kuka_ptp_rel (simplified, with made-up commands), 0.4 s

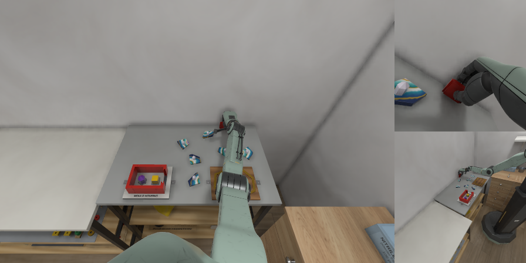R joints -43 46 42 21 -26 -24, 673 626 47, 26 35 -90, 54 72 44, 11, tips 20 41 148, 31 71 149, 8 70 149, -13 48 77. Torso joints 645. Base. Head 56 45. Camera 76 68 778, 40 59 -71, 83 -56 0

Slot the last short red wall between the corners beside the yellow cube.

PTP_REL {A1 0.08, A2 -2.83, A3 14.31, A4 -2.62, A5 -11.84, A6 2.86}
GRIP(0.0)
SET_thumb({thumb_x 0.5, thumb_y 2.1, thumb_z -0.8})
SET_index({index_x -0.2, index_y -2.3, index_z -0.5})
SET_middle({middle_x -0.1, middle_y -1.4, middle_z -0.6})
SET_ring({ring_x 0.0, ring_y 0.1, ring_z -3.6})
